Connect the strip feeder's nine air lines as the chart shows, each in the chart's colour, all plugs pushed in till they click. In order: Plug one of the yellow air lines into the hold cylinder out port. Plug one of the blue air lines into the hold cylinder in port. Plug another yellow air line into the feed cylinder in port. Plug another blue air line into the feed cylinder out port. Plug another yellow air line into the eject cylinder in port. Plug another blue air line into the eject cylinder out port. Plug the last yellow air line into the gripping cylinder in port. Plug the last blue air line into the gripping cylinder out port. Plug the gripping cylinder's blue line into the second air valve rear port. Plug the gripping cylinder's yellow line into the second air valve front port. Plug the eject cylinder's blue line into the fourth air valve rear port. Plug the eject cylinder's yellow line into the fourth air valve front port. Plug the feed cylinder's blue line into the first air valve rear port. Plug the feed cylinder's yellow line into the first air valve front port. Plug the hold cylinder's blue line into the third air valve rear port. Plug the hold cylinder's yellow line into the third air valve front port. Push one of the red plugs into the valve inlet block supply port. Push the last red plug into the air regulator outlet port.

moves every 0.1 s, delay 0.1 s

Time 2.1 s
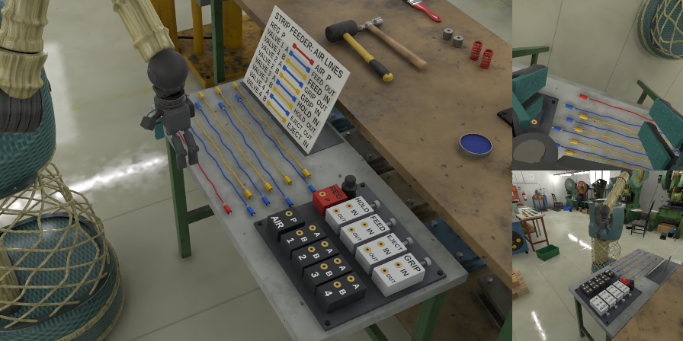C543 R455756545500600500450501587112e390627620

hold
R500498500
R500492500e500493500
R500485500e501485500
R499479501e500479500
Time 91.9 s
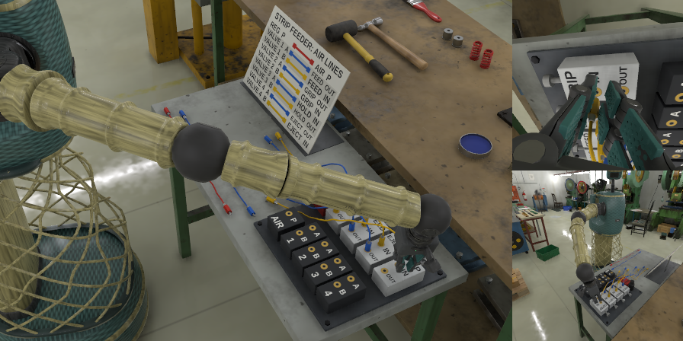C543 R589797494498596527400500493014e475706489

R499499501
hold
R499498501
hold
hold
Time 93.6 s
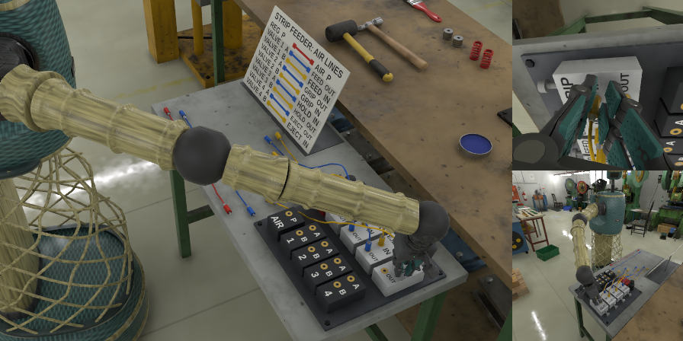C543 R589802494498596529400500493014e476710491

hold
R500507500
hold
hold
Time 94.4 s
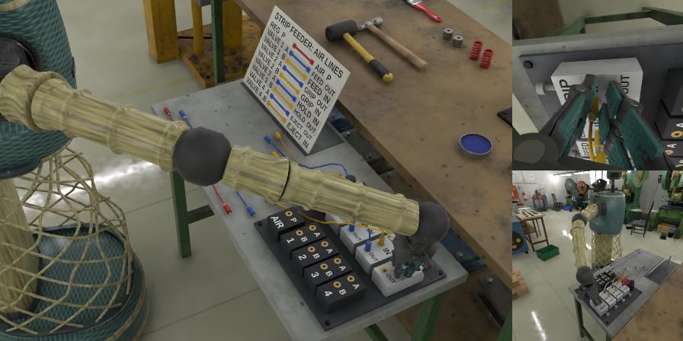C543 R589803494498596528400500493021e476710490

hold
R499498501
R499494501
R500488500
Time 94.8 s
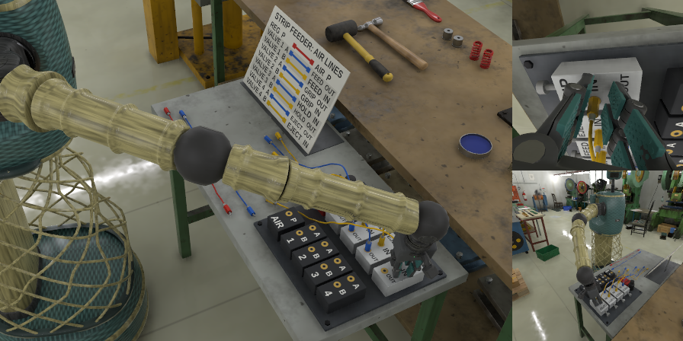C543 R588802494498596528400500493022e476709490

R500478500e496490494
R498470502
R493466505498499500500
R487467509495498499500
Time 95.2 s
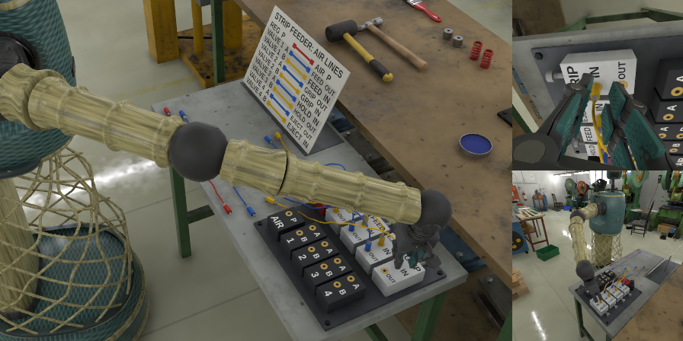C543 R588792495498596527400500493022e474704488

R478474517492496498500
R470483523490495498500
R463491528487494498500
R459495531486493498500e484460493
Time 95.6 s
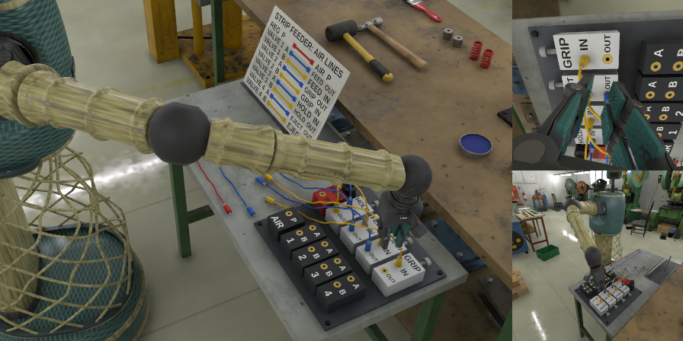C543 R578783503500599515401502487022e467686480

R457496532486493498500e486462499
R457496532485494498500e490462507
R457496533485494498500e494461515
R457497534485493498500e497463521
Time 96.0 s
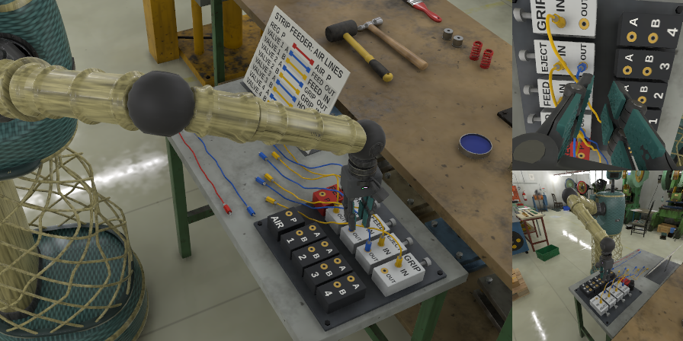C543 R560782517504600493403502477022e461669479

R457498535485493498500e500464528
R457498534485493498500e503466534
R459498535485493498500e505468540
R458498536485493498500e506470546
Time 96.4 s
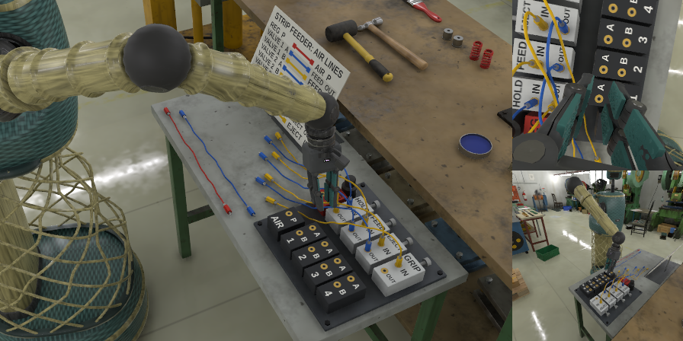C543 R541781531510596472406500466022e459652489

R458499535485494498500e507473550
R458500534485494498500e508477554
R459503531485494497500e509482559
R460507528484495496500e511488563
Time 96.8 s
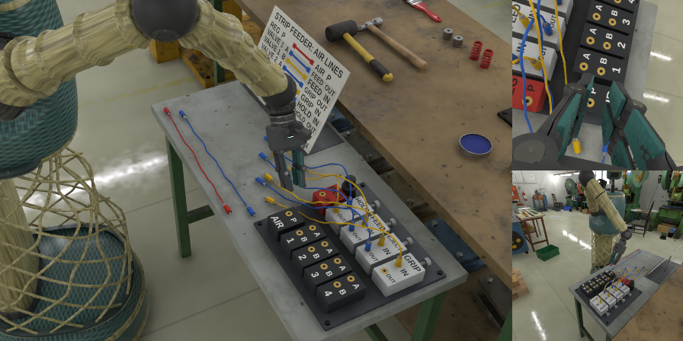C543 R522781546517587453410495458022e462640510

R464513523484497493500e514497565
R466519519485498491500e516506568
R468523515485498490500e517516570
R468525513485499489500e517524573
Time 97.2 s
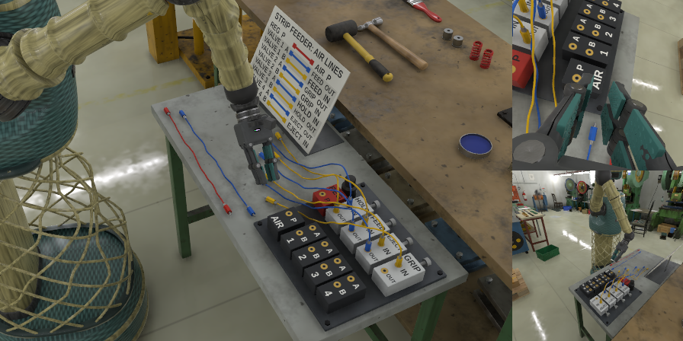C543 R507787555529571436411495455022e467638538

R470526512485499488500e517534573
R473527512484499489500e516542571
R480528512485499490500e513548565
R489527512487499491500e509548557
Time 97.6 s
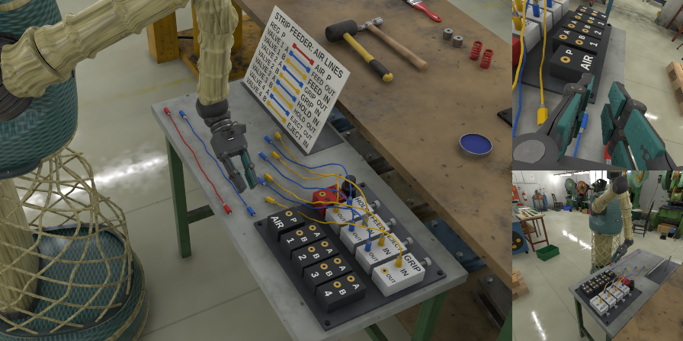C543 R494799560540549422411499454022e475652569

R499524510489500493500e507544543
R505521508490500495500e505539532
R506515506493500497500
R504509504496500498500
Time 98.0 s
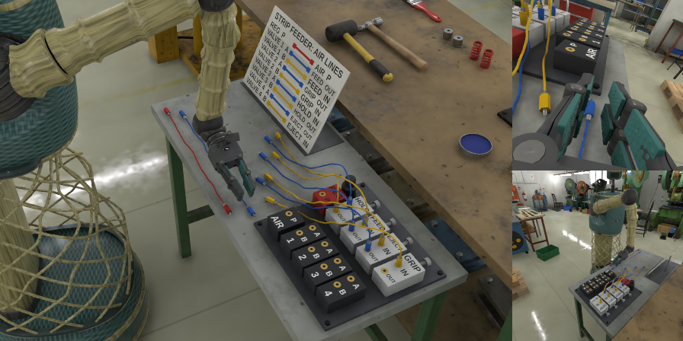C543 R494809564544532416412500453022e478671588

R502503502
hold
hold
R500500500
hold
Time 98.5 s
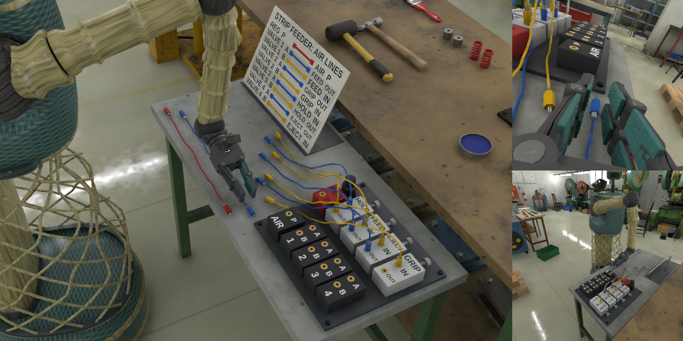C543 R495810565545529415412500453022e478675592

hold
R500500500
R501501499
hold
R500500500
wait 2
R501501497
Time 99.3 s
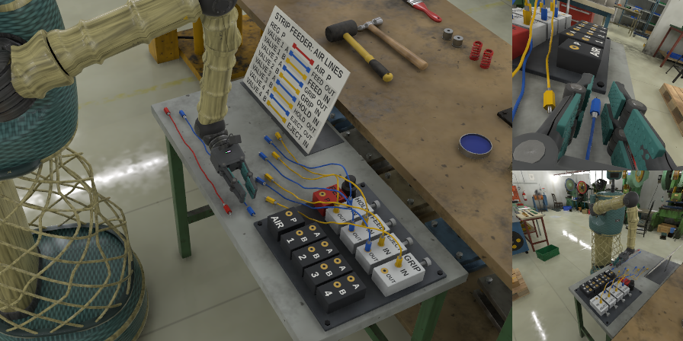C543 R496810564545529415412500453022e478675592

R501503493
R502505489
R502507488e505507492
R502509491
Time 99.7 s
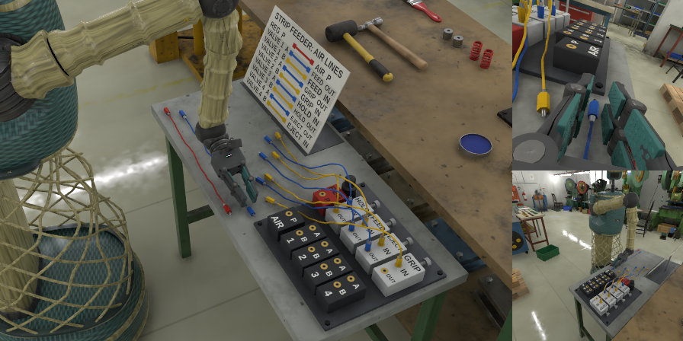C543 R496812561545529415412500453022e479676591

R501509495
R500507499
R499504500
R500502500
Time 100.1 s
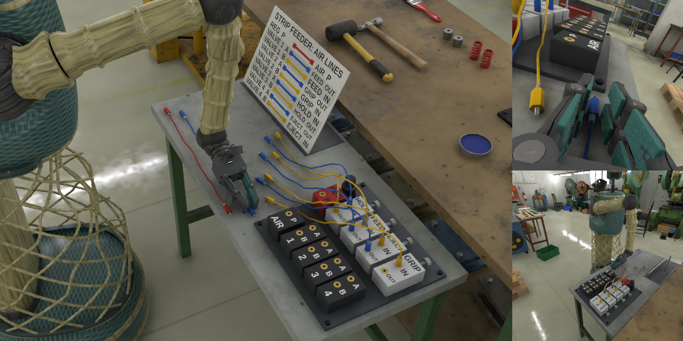C543 R497816559544529415411500453022e480680589

R500501500
R500501500500500500478
hold
hold
hold
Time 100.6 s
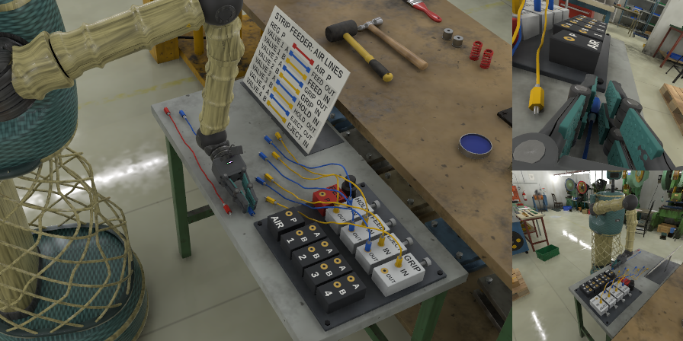C543 R497816559544529415411500454014e480680590

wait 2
R500497500
R500493500501500500500
R502483498502501501500
R503474496504501502500e496467480
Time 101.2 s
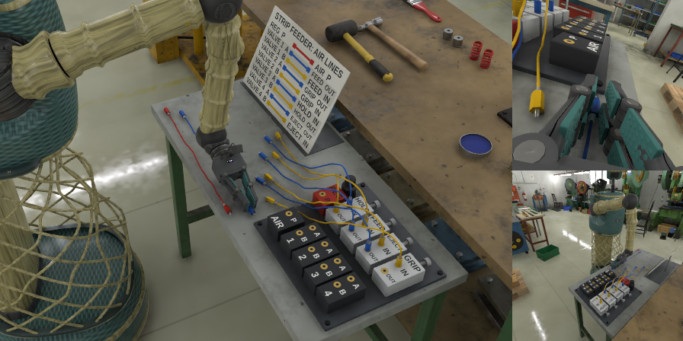C543 R497814559544530415411500454014e480678590

R507466492508502504500e494453464
R510462486512504505500e490445452
R516465480514505506500e489445438
R520472474515505507500
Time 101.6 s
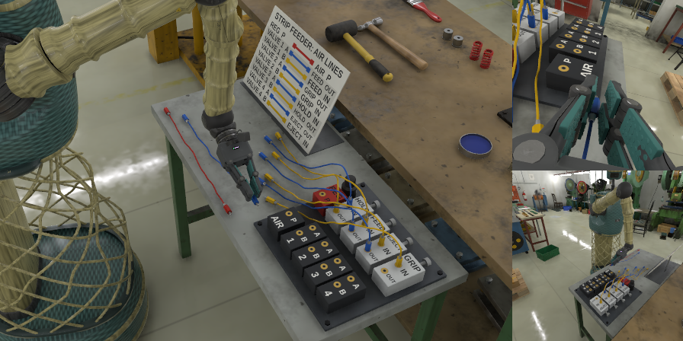C543 R500799555539544419410501457014e477660576

R525481466516505507500
R528489461516504506500e487476424
R529493459516504505500e486484422
R530495457516505505500e484490423
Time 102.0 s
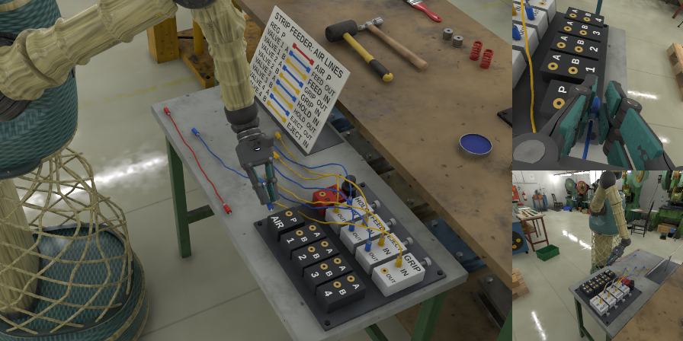C543 R511792540528565429407501464014e472644545

R530496457516505506500e483497426
R530496457516505506500e481503428
R529496457516505505500e480508432
R529496458516505505500e480514435
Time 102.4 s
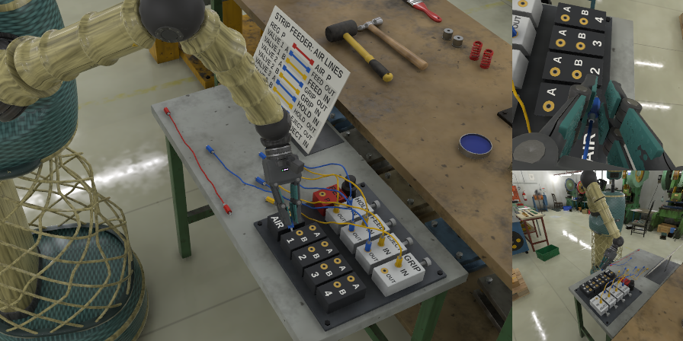C543 R524790521517582445404501472014e464642513

R529497458515505506500e482520439
R530497458515505506500e483525443
R529498459516504505500e484529449
R529498459516504505500e486533454
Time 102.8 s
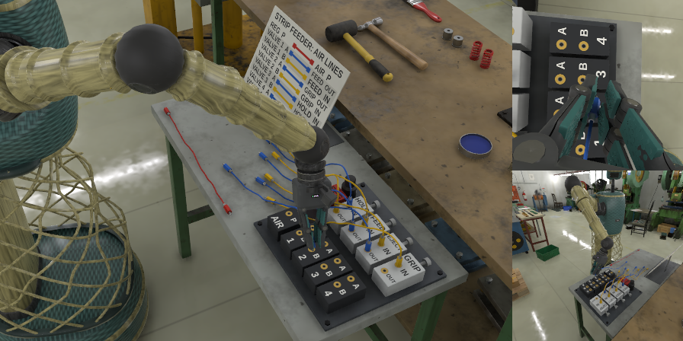C543 R537789503505594465402498479014e457651486

R530498463516505505500e491537462
R532499468516505504500
R536501478517504503500
R540502490517504501500
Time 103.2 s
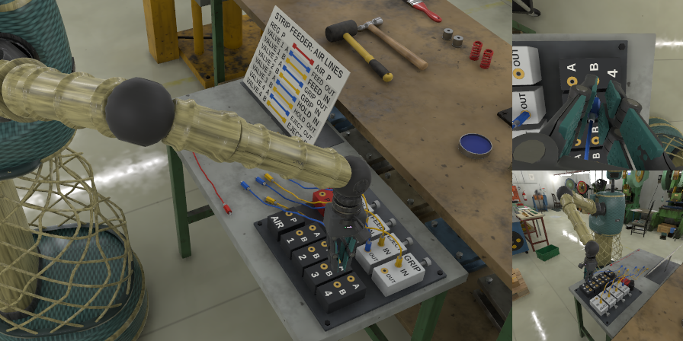C543 R551789487497599490401495486014e453666470

R544503501517504500500
R546505509517503499500
R542508513516503498500
R535511512513503498500
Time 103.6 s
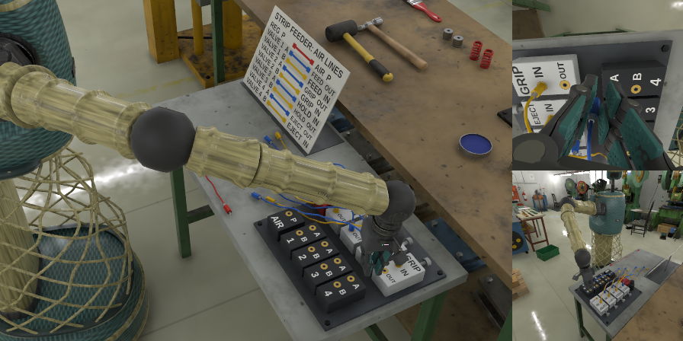C543 R570791487496599515401498490014e461683472

R525513510509502499500
R515514508505501499500
R506511505502501499500
R501506503
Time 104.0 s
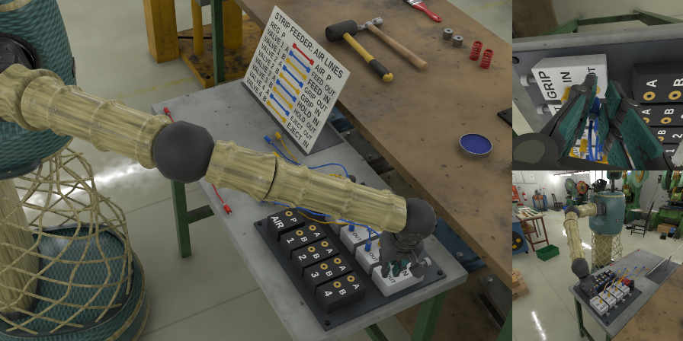C543 R580796490498596527400500492014e468696479

hold
R500500502
hold
hold
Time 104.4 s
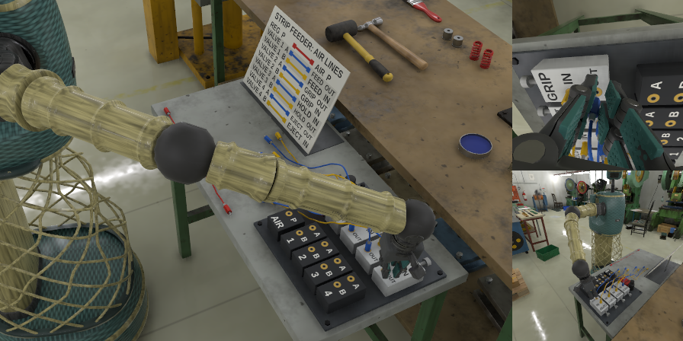C543 R580797490498596527400500493014e469698479

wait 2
R499499501e498504496
Re498501498
R499499501
hold
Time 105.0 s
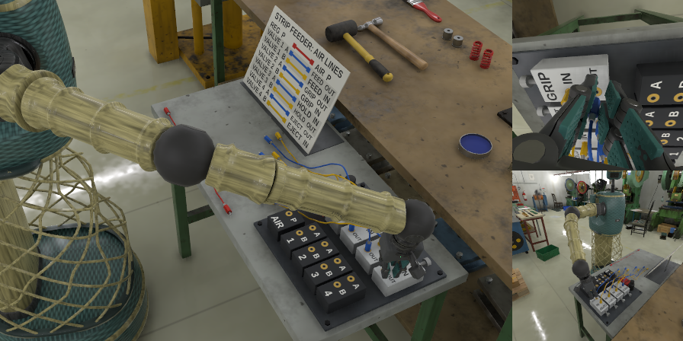C543 R580798490498596527400500493014e469698479

hold
hold
R499503501
R499507502
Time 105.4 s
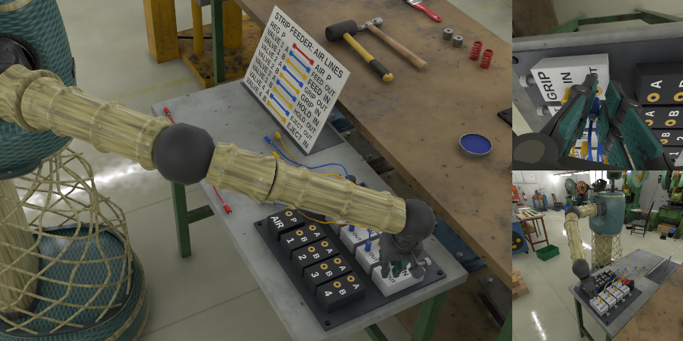C543 R580797490498596527400500493014e469698479

R500507502
R500505501
R499505500
R499505500
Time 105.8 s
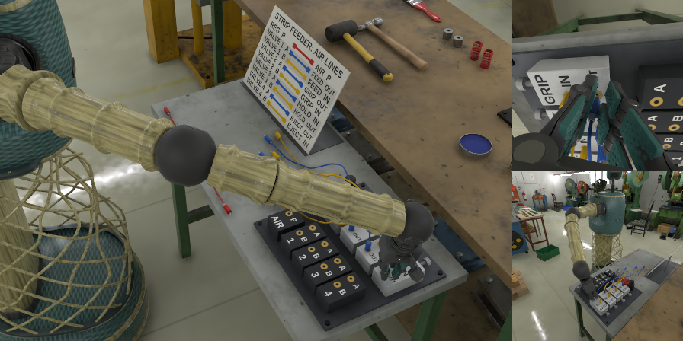C543 R580800491498596527400500493014e469700480

R499506500500500500500
R499508500
R499510500
R499512500
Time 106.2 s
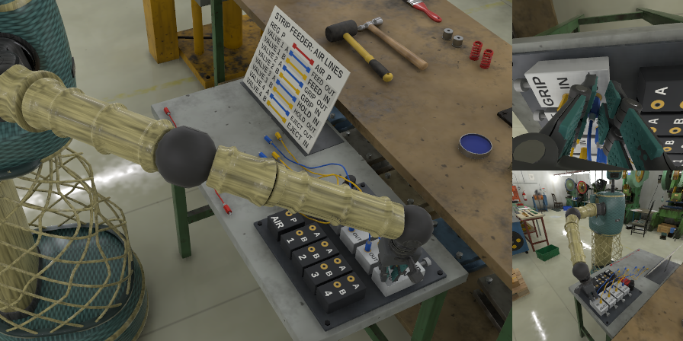C543 R580801491498596528400501493014e469701480

hold
R500509500
hold
hold
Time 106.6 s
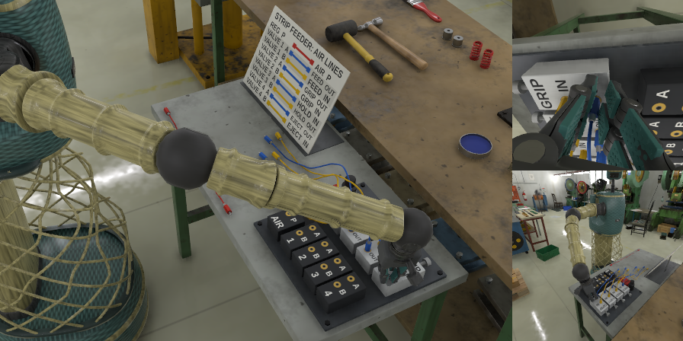C543 R580803491498596529400500493014e470702480

R499503500
R499499500499500500510
R499498500499500500509
hold
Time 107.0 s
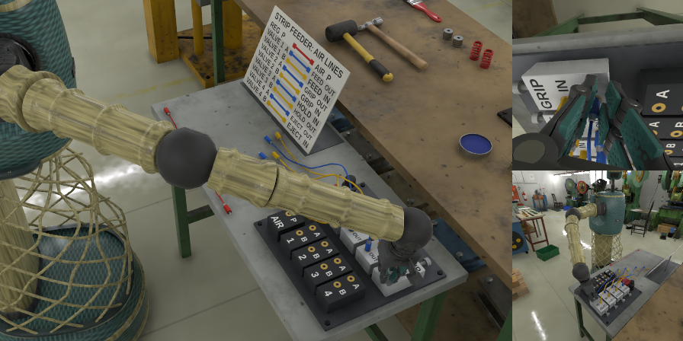C543 R580803491498596528400500493016e469701480

R500498501
R500498501
R500495501
R500488500
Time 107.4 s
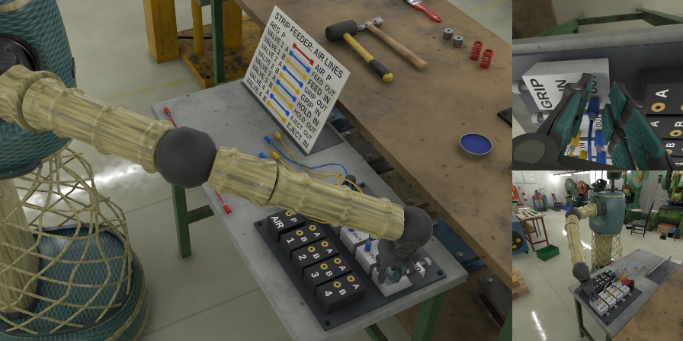C543 R580802491498596528400500493023e469701480

R499477500
R498469501
R497465504499502500500e492478493
R494466507498506501500e490476491
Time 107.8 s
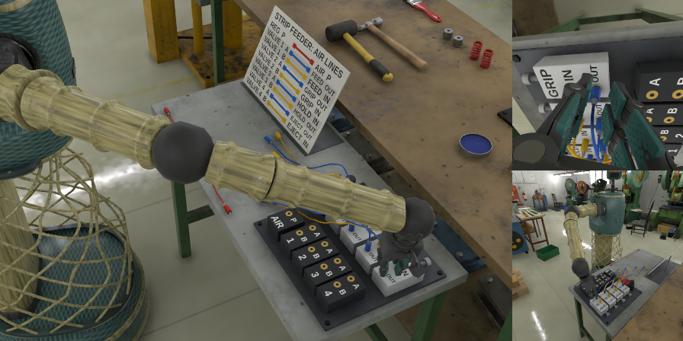C543 R579794490499596528400501493023e468695478

R490473513496510501500e489473491
R486481517495514501500
R484486521495516502500
R482489522494518502500
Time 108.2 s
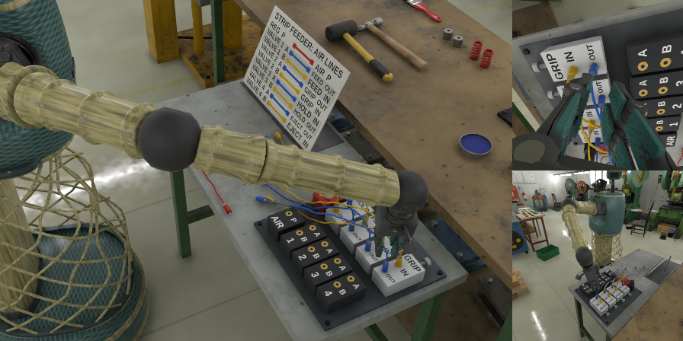C543 R576783496501597523400500507023e463684474

R482491523494518502500
R481491521494518502500
R481491520494519502500
R482491521494519502500
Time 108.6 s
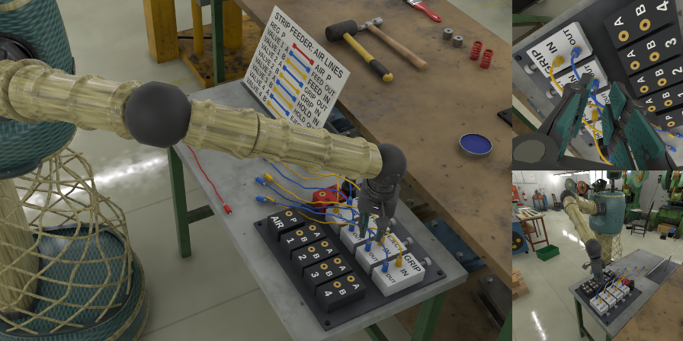C543 R568779505504599514406499534023e459670476

R483491523494518502500
R482491522493518502500
R481491521493519501500
R481491521494519501500e499473524
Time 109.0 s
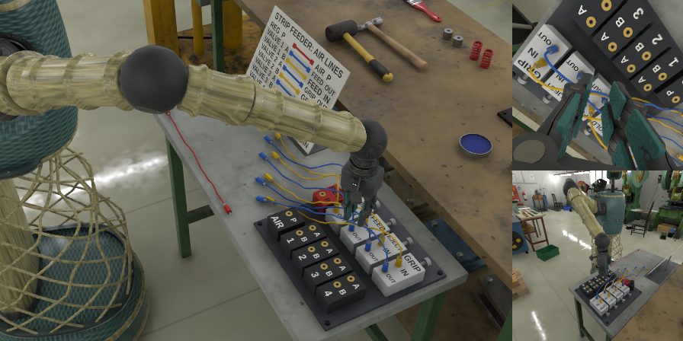C543 R560775514504600504419501559023e458657484

R481491520494519502500
R481492520494518502500
R481493520495518502500
R481495521495519502500
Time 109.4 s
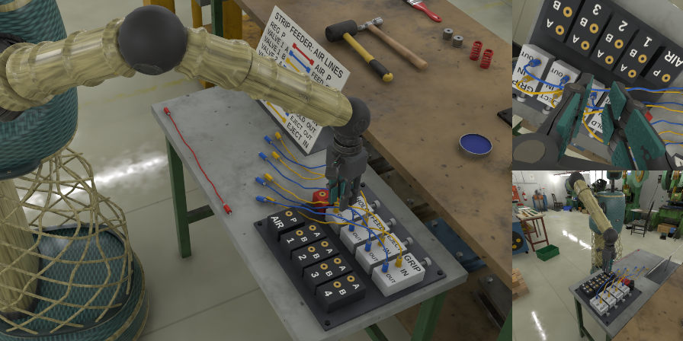C543 R552772523502600494439506579023e458644495

R480499521497519501500
R479505521498519500500e500486521
R478508521500519499500e500489518
R478510521501519499500
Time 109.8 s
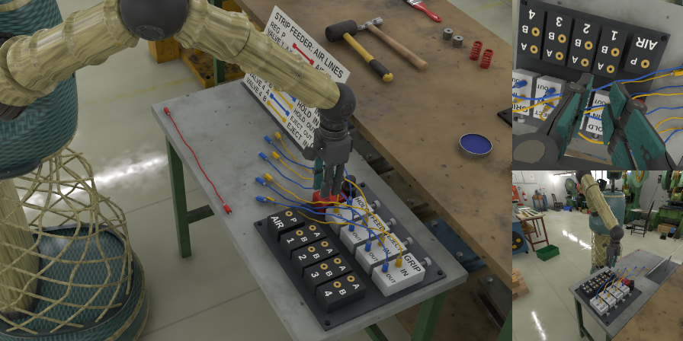C543 R543772532498599489464509593023e458636507

R477512522501519499500
R477512522501519498500
R477512522502519498500
R476512521502520498500
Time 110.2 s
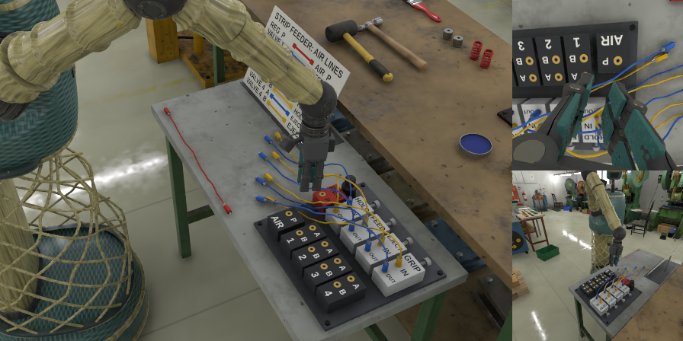C543 R534777541498600491492509599023e458631516

R475512521502520498500
R475512522502519498500
R476513521501519499500e500494524
R477515520501519499500
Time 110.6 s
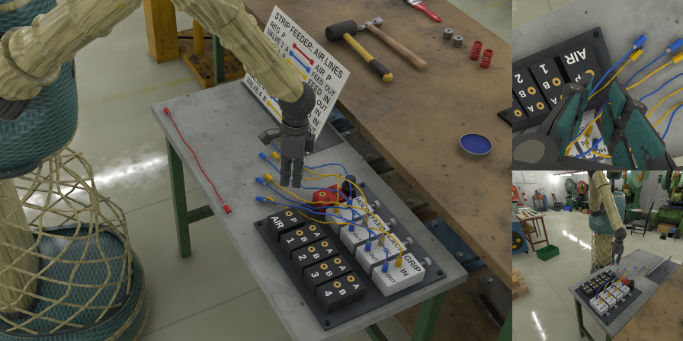C543 R523782550499600494522506597023e457627528

R481521516502518499500
R485527511503516500500
R491531505504513500500
R496531501503511500500
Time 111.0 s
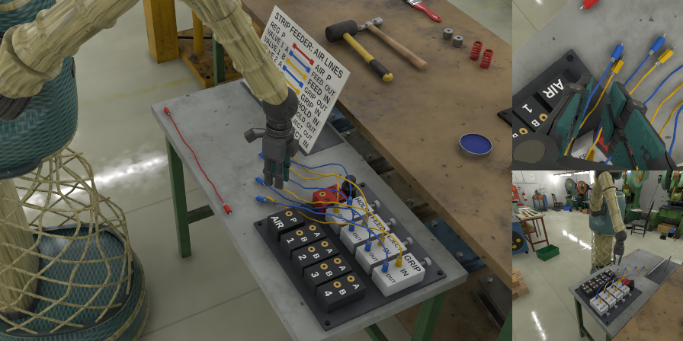C543 R515791557499600497548503588023e460628538

R499523499502508501500
R499514500502505501500
R499506500
hold
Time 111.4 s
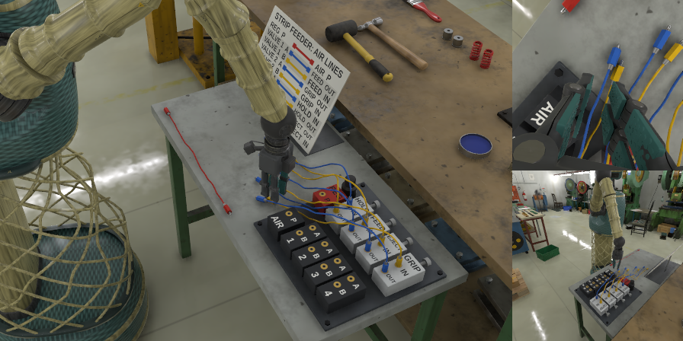C543 R514801557498600501558501581023e465635538

hold
hold
hold
hold
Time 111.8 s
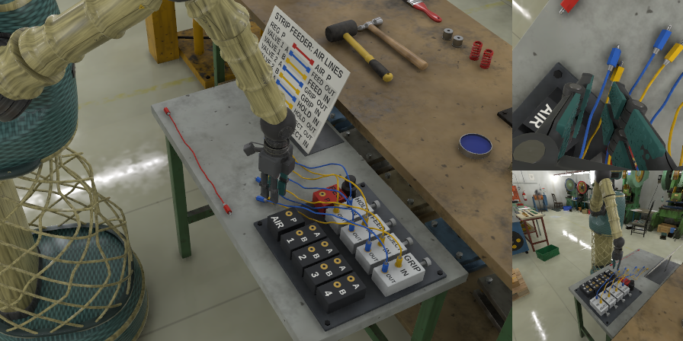C543 R514802557498600501559500581023e466636537

R500500500
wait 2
R499502502499501499500
R497506504498502497500
R495511507497503496500
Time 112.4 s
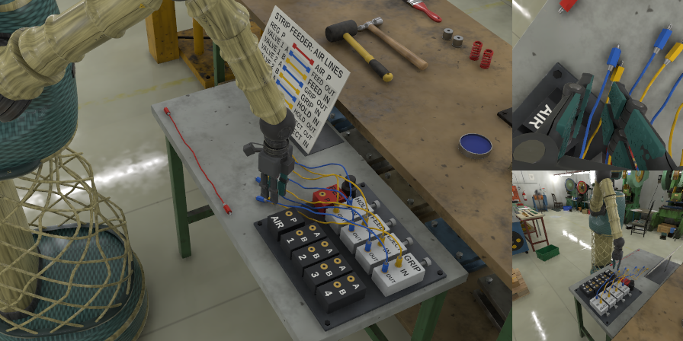C543 R514803558499600501559500581023e466636538

R494514510496504494500
R493516510495505494500
R493516509495504495500
R496514505497503496500
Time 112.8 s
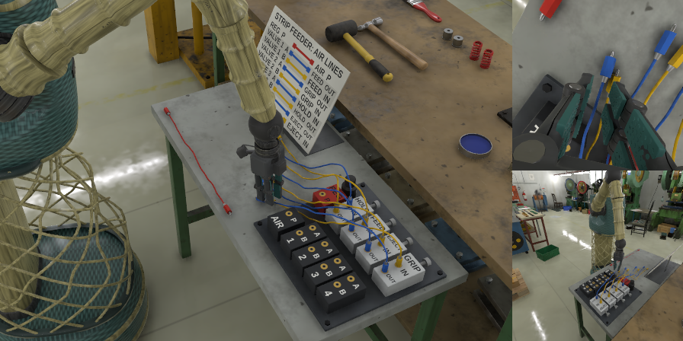C543 R511809561507600494564500577023e467637556

R498512503
R499509501
R499505500500500500496
R498502498
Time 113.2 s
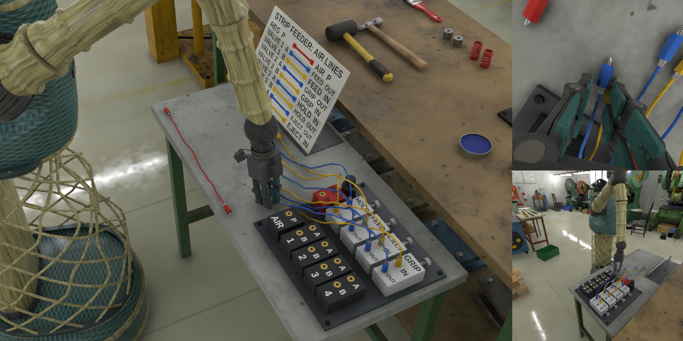C543 R511814563509599493566500575023e469641566

R496500496
R494500493
R493501493
R496503496
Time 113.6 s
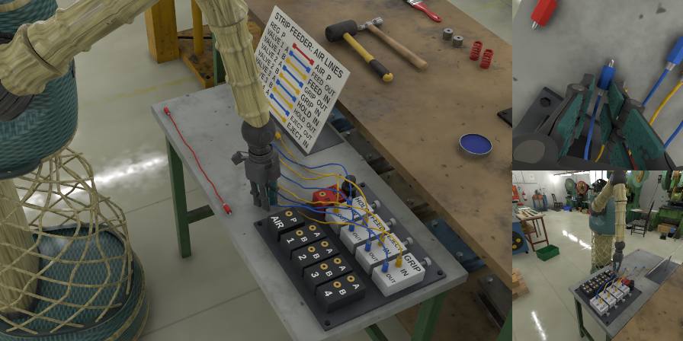C543 R509814560509599492566500575019e469641566

R499505499
R500505501
R501503501
R501501501
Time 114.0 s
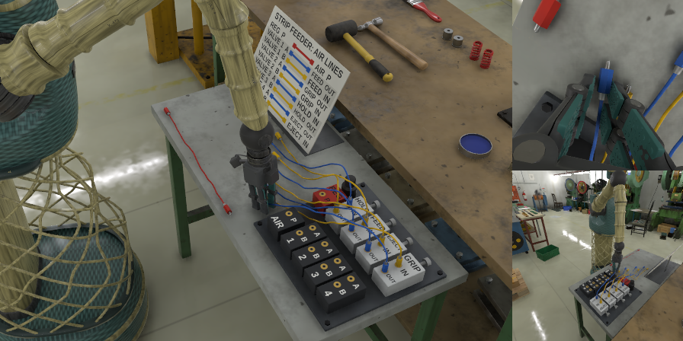C543 R508816560509599492566500576019e470642566

hold
R499500500500500500481
hold
hold
